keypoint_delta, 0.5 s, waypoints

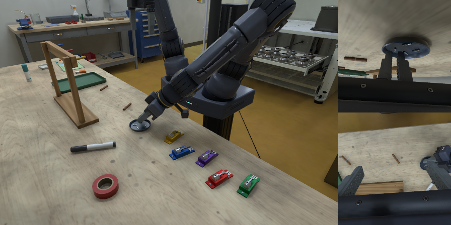R -104 125 848, 0 100 0, 64 0 -76, 110. L -105 408 656, -68 71 20, -28 1 -96, 8. Camera 434, 0 50 86, 100 1 0

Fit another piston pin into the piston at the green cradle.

R500500500500500500500500500 L500506500499499495502499504
